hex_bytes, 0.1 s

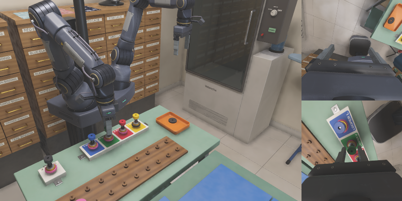R -160 548 720, 0 100 0, -36 0 93, 37. L 161 364 1141, 0 100 0, -54 0 -84, 110. Base. Camera 624, 1 50 86, 100 -1 0

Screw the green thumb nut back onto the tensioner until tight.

8008008007FE803572A9A800800800800800800000800800800
